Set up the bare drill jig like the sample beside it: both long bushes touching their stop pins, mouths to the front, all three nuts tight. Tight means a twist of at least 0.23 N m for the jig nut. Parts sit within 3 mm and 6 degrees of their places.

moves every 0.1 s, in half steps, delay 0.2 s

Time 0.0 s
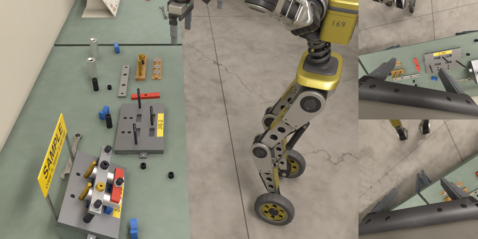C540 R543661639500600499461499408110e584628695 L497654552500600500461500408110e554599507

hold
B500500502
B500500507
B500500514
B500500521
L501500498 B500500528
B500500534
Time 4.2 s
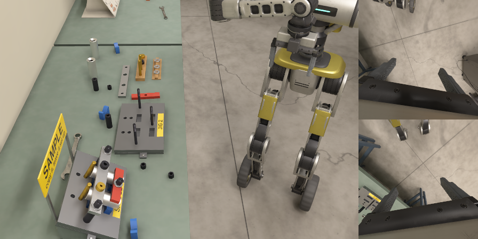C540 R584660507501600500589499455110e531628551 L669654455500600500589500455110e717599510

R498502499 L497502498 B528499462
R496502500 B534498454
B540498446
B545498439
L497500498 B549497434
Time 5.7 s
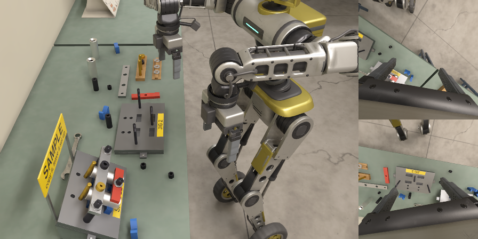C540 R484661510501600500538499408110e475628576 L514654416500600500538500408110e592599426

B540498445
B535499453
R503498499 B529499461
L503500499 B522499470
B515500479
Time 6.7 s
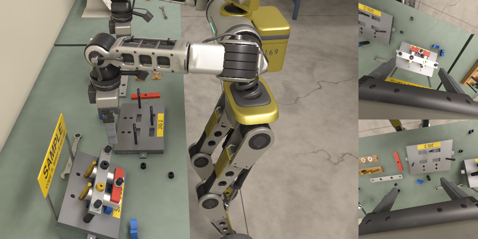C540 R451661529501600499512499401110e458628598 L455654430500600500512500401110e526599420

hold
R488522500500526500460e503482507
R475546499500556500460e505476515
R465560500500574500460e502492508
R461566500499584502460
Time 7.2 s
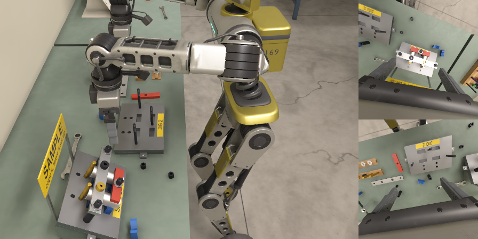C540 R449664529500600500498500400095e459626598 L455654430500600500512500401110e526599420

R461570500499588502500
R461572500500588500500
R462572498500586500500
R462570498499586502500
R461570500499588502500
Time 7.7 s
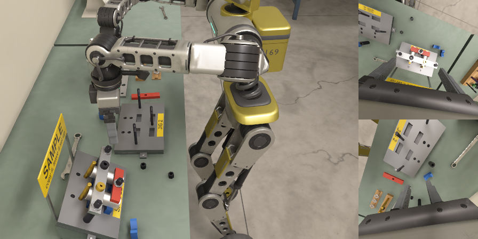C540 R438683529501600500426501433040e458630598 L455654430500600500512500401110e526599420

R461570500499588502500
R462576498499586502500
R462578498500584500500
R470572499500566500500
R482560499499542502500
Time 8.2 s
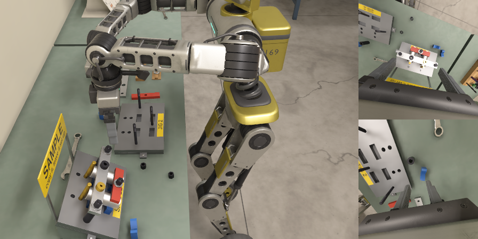C540 R428704528500600500400500510040e458640594 L455654430500600500512500401110e526599420

R491534499501520503500
R497510501
hold
hold
R498518499
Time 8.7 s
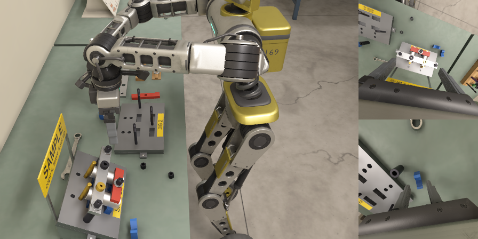C540 R424714528500600500407500537040e458647591 L455654430500600500512500401110e526599420

R498538499498500499500
R500542500
R499534502
R500520500
R500506500
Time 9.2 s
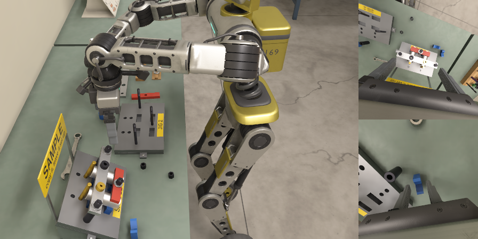C540 R424722528500600500407501537040e459650590 L455654430500600500512500401110e526599420

hold
R500500500500500500460
hold
hold
hold
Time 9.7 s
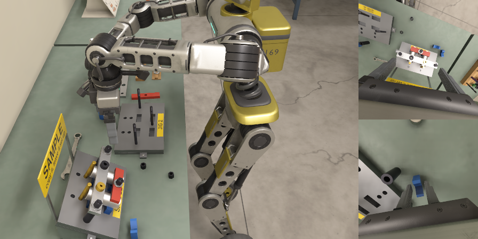C540 R424723528500600500407500537018e459652589 L455654430500600500512500401110e526599420

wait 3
R500472500
R502442501
R505422499500498500500
R520418493500494500500
R549442488500484500500
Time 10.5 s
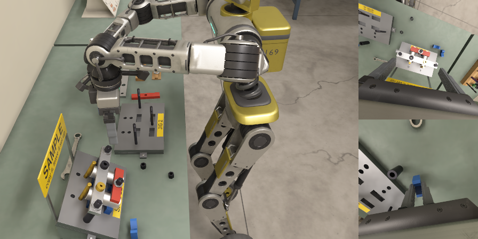C540 R424715529500600500407500537018e458648591 L455654430500600500512500401110e526599420

R576476482500474500500
R587502480500470500500
R589518479501470498500
R588530478501472498500
R581534481500474500500
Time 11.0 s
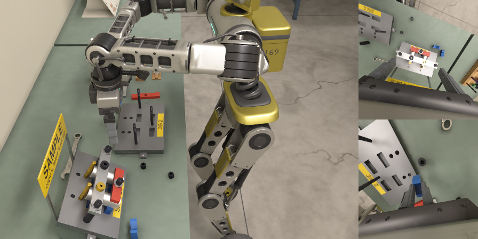C540 R441706524500600500401500517018e458642594 L455654430500600500512500401110e526599420

R562536486500480500500
R538536490500486500500
R516522496
hold
R500498500
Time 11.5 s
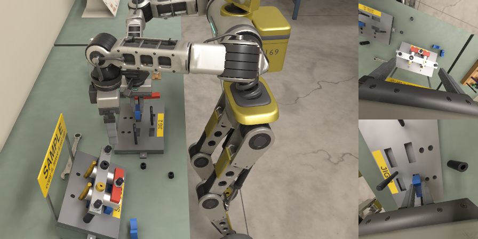C540 R458716520500600500400500498018e458648591 L455654430500600500512500401110e526599420

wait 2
R498502499
R497506501
R499510502
R500510500
R500510500
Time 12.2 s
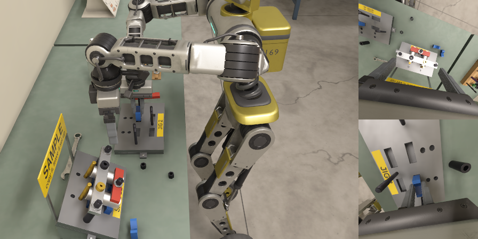C540 R458717520500600500400500498018e458648591 L455654430500600500512500401110e526599420

R500510500498498499500
R500510500
R500510500500500500500
R500510500
hold
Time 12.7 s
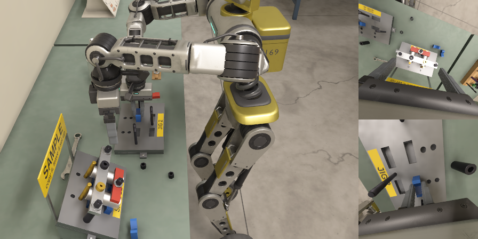C540 R458720520500600499400500497018e459650591 L455654430500600500512500401110e526599420

hold
R500500500500500500514
R500500500500500500508
hold
hold
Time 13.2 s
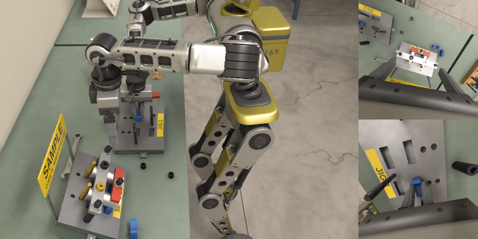C540 R458721520500600499400500497030e459651591 L455654430500600500512500401110e526599420

hold
hold
R500466500
R500428500
R501406503
R498400511501500498514e495438516
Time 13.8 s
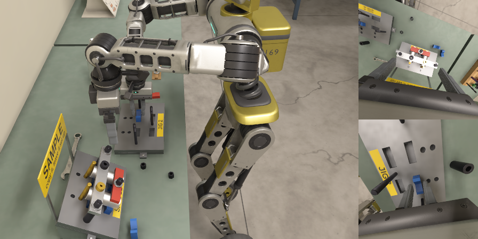C540 R458716520500600499400500497026e458649591 L455654430500600500512500401110e526599420

R487414537501498498500e499446541
R480438569500494500500
R473472591500494500500
R470500601501494498500
R469512603501494498500
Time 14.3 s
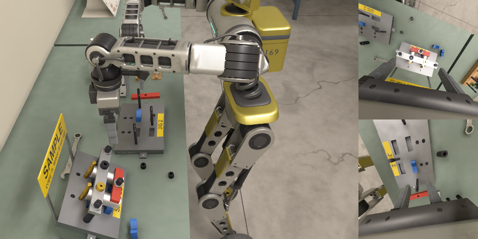C540 R455694531500600499400500495040e458636601 L455654430500600500512500401110e526599420

R468514604503492499500
R468514604502492501500
R468516604500494500500
R468516604501494498500
R468514604501494498500
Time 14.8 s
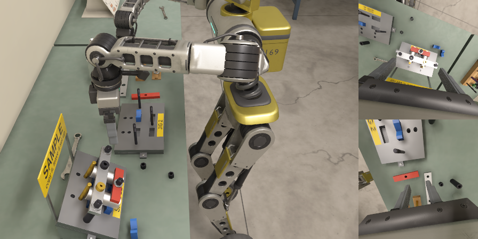C540 R446697560500600499401500488040e467637627 L455654430500600500512500401110e526599420

R468514604500492500500
R468514604502492501500
R468514604502494501500e543496542
R469514603500494500500
R469512603500492500500
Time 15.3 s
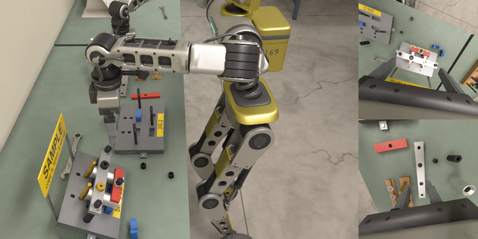C540 R437701589500600500402500481040e480639645 L455654430500600500512500401110e526599420

R468514604500492500500
R468514604502494501500
R469514603502494501500
R469514603500492500500
R468514604500492500500
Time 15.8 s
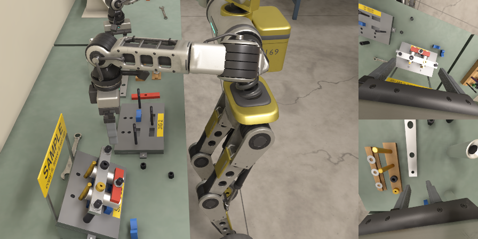C540 R429705618500600500403500475040e491639653 L455654430500600500512500401110e526599420

R466516603502492501500
R469520598503494499500
R477530574502496501500
R485536549502496501500
R493524524
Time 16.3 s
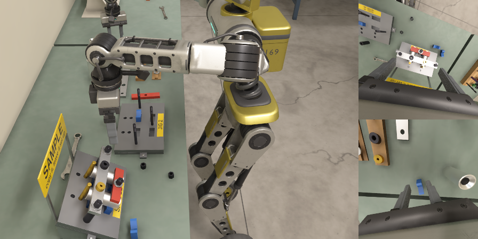C540 R420710646501600500405501469040e491641653 L455654430500600500512500401110e526599420

R497508505
hold
hold
hold
R499520506500504500500
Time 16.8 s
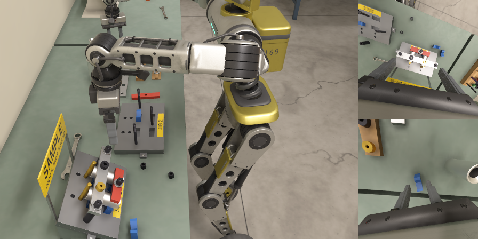C540 R419714651500600500405500468040e489643652 L455654430500600500512500401110e526599420

R497538512500508500500e489504491
R498542511e489510491
R498534503e497512493
R500520500
R500506500
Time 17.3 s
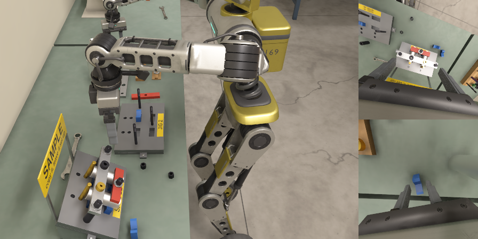C540 R419722653501600500404501471040e487645650 L455654430500600500512500401110e526599420

hold
R500500500500500500460
hold
hold
hold
hold
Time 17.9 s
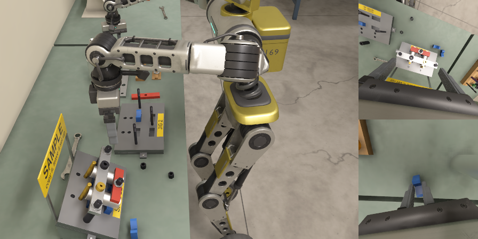C540 R419723653500600500404500471018e487646650 L455654430500600500512500401110e526599420

hold
R505474487
R514450469500502500500
R523450442499504502500
R534462416500506500500
R540470402500506500500
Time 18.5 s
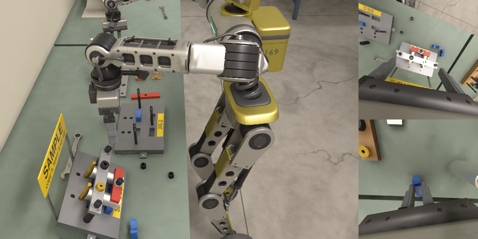C540 R421717648500600500404500472018e489644652 L455654430500600500512500401110e526599420

R539474400498506499500
R541476401498506499500
R539474400498506499500
R539474400500506500500
R540476398500506500500e478490487
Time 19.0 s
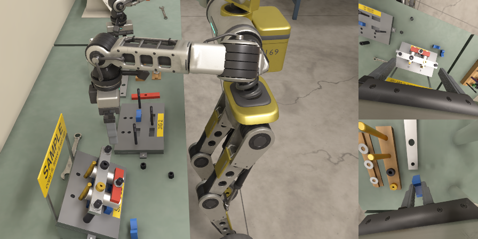C540 R432709621500600500403500477018e494641655 L455654430500600500512500401110e526599420

R539476400498506499500e470490480
R539474400498506499500e464494474
R539474400500506500500e458494468
R539476400500506500500e454490463
R541476401498506499500
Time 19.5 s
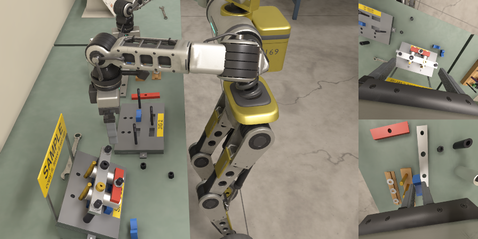C540 R442702593500600500401500483018e487639650 L455654430500600500512500401110e526599420

R540474402498506499500
R540474402500506500500
R541476401500504500500
R539476400500504500500
R539476400500506500500
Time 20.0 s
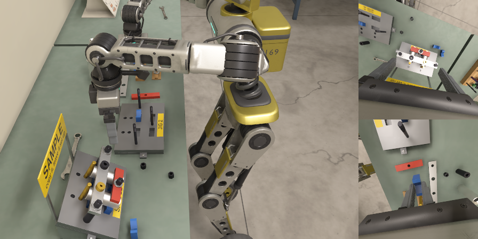C540 R453696565500600500401500489018e473637637 L455654430500600500512500401110e526599420

R539474400497506501500
R541476401497506501500e467480408
R541480401500506500500
R539490404500506500500
R533524417
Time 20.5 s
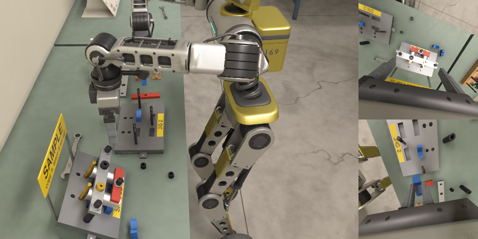C540 R464689538500600500400500494018e461634612 L455654430500600500512500401110e526599420

R525562438498504499500
R513590466
R504602489
R500592500499500502500
R499570502
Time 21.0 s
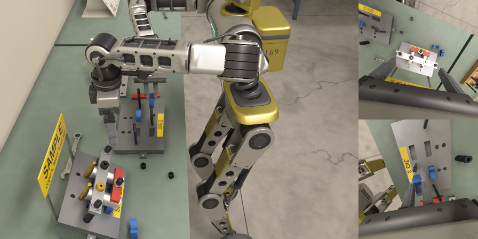C540 R471703520501600500400501498018e457639591 L455654430500600500512500401110e526599420

R499538502
hold
hold
hold
hold
R500504500
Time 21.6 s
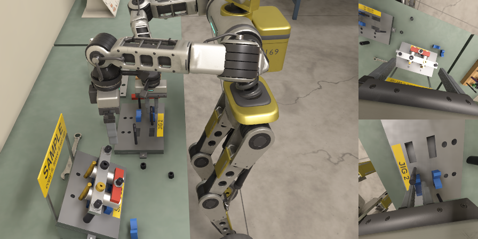C540 R471716520500600500400500498018e458648590 L455654430500600500512500401110e526599420

R500508500
R500510500
R500510500
R500510500
R500510500
R500510500
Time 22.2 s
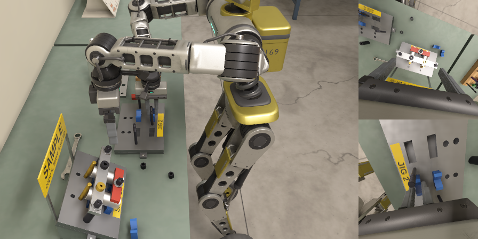C540 R471718521500600500400500498018e458649590 L455654430500600500512500401110e526599420

R500510500
hold
R500500500
hold
hold
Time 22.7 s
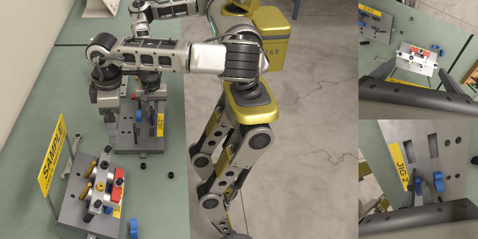C540 R471720521500600500400500498018e459650590 L455654430500600500512500401110e526599420

hold
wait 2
R500500500500500500514
R500500500500500500508
hold
hold
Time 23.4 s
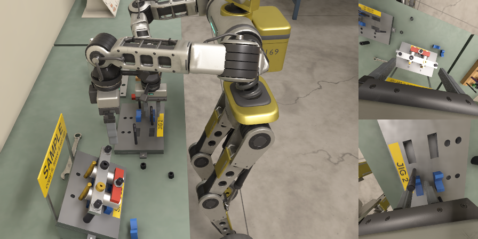C540 R471720521500600500400500498032e459650590 L455654430500600500512500401110e526599420

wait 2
R502466501
R500434507
R496430537
R495442574
R495458597
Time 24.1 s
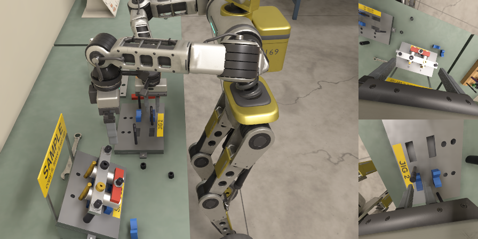C540 R471713521500600500400500498026e458646591 L455654430500600500512500401110e526599420

R496470605
R495476606
R494480608501500498500
R494480608
R494478608
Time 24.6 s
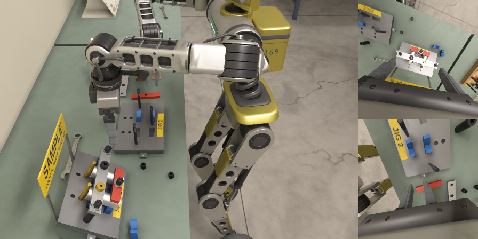C540 R470701547500600500400500498026e463639618 L455654430500600500512500401110e526599420

R494478608
R495478606e590486595
R495478606
R494478608
R494478608
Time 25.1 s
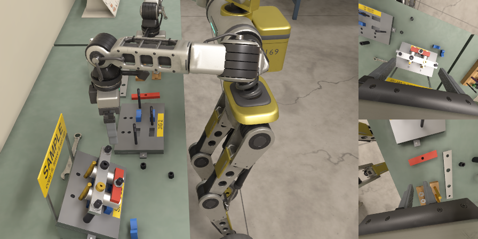C540 R468695577500600499400500498026e483635647 L455654430500600500512500401110e526599419

R494480604
R494482587
R496486570
R498492538
R498498511
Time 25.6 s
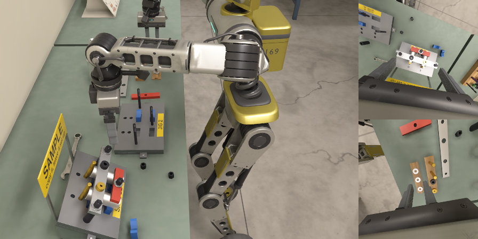C540 R467689605500600500400500498026e511636662 L455654430500600500512500401110e526599419

hold
hold
hold
L501498498
L502498492
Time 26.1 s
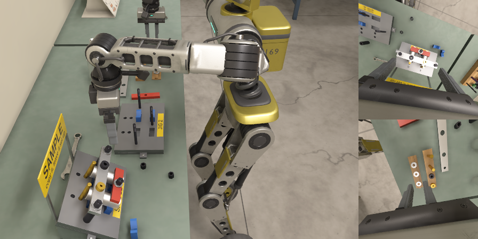C540 R467688610500600500400500498026e515636663 L455654430500600500512500401110e526599419

L506496485499500502500
L509494477e515500498
L513492470498502503500e520498498
L517490464e526498495
L523488458498502503500e527500493
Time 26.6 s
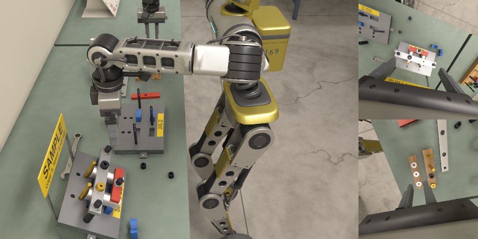C540 R467689610500600500400500498026e515636663 L456653427499600500512500401110e528599419

L526490453498504503500e533504492
L530492450498504503500e536506491
L533492448500504504500e538508490
L537496445501506503500e541510490
L540500445501506503500e541514490
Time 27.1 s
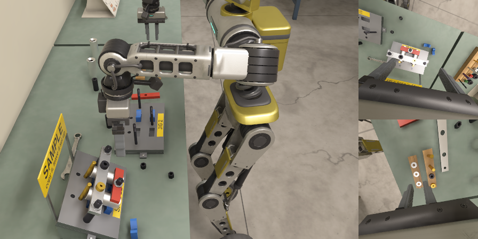C540 R467689610500600500400500498026e515637663 L463651415495600498509499400110e537600417

L543506447501508503500e543518491
L544512449502510504500e541524490
L544516454504512505500e539528489
L542522457505514503500e537532489
L540530464505516503500e532536489
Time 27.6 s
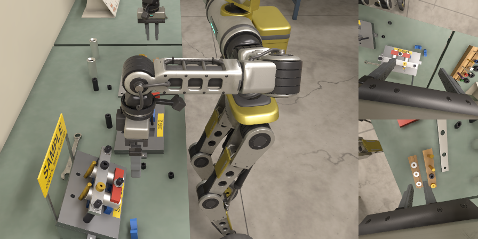C540 R467689610500600500400500498026e515637663 L474651400491600501502501400110e549605413

L536536470505520503500
L530540476507522504500
L522542483510524503500e516546489
L515544490508528502500e507550488
L508548498507530504500e503546490
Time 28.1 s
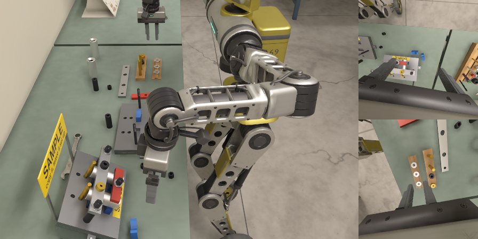C540 R467688610500600500400500498026e515637663 L484660390488599508484506401110e558615410

L500546504506532506500e496542491
L492542509506536506500e489542491
L487540513504536505500e485542491
L481536517504538505500e481536493
L477530519503538507500e476528493
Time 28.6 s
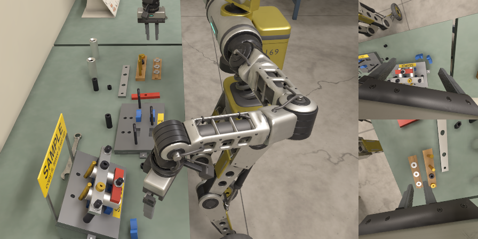C540 R467689610500600500400500498026e515637663 L485672390487597520455512412110e558628408

L474528520501538505500
L472520520499538506500
L470514519497538505500
L471510518497538505500e469514498
Re500494500 L471506518497536505500e470500499
